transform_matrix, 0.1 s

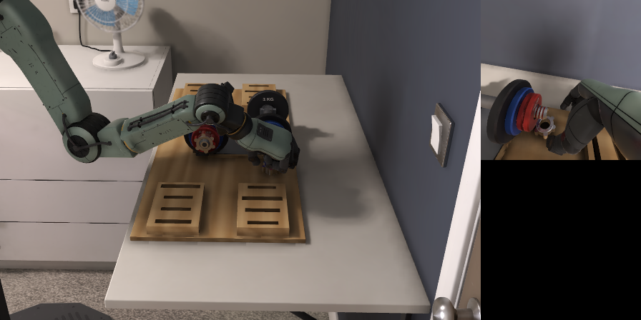R 575 -377 57, 31 35 -89, 75 -66 0, 44, tips 20 13 148, 20 99 150, 8 53 90, -13 48 80. Base. Camera -144 -1385 738, 46 75 -48, 85 -52 1
matrix: 0.588 0.748 0.307 0.575 0.664 -0.664 0.345 -0.377 0.462 0.001 -0.887 0.057; gripper: 0.044; thumb: 0.020 0.013 0.148; index: 0.020 0.099 0.150; middle: 0.008 0.053 0.090; ring: -0.013 0.048 0.080
base: 0.000 0.000 0.000

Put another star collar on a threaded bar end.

matrix: 0.579 0.744 0.334 0.587 0.649 -0.668 0.364 -0.357 0.494 0.006 -0.870 0.057; index: 0.019 0.099 0.150; ring: -0.013 0.048 0.079
